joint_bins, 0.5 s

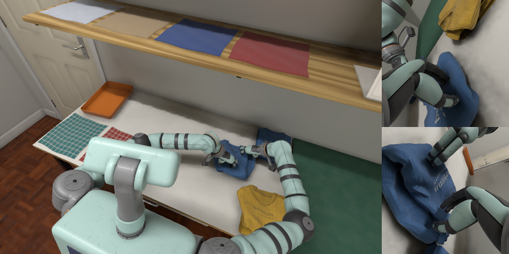R joints 66 61 -39 75 128 -79 -56, 640 -257 842, 32 5 -94, 0 100 6, 31, tips 13 18 105, 17 61 106, 4 61 106. L joints 88 14 -58 78 81 -72 13, 538 -174 846, 21 0 -98, -17 98 -3, 35, tips 13 -15 105, 17 -64 106, 3 -63 105. Torso joints 145. Base. Camera 4 -168 1641, 64 22 -74, 38 -92 5

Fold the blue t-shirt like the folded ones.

126 127 123 126 128 135 122 98 128 128 128 128 128 128 128 128 128 122 125 125 124 121 135 123 111 128 128 128 128 128 128 128 128 128 129 128 128 128
